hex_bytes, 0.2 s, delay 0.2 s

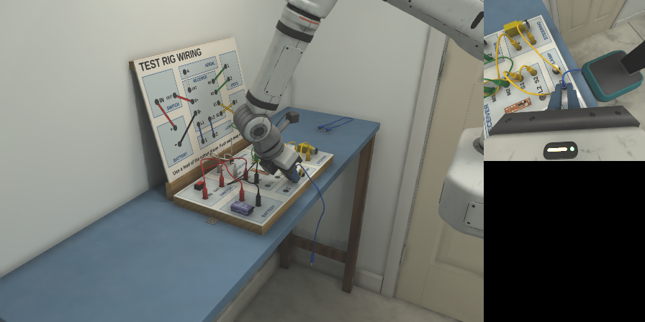R 130 480 927, 48 79 38, 62 0 -78, 10. Base. Camera 1346, 0 43 90, 100 0 0

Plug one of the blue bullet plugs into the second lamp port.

800800800800800800C58800800800
